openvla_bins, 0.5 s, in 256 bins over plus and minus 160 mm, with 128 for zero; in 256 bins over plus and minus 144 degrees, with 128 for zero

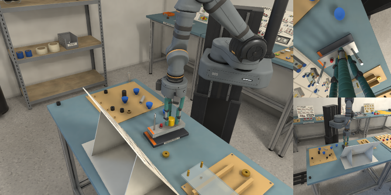R 105 97 983, -2 84 54, 74 -35 57, 36. Base. Camera 678, 2 -84 -54

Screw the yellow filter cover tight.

128 128 128 128 127 127 53 128 128 128
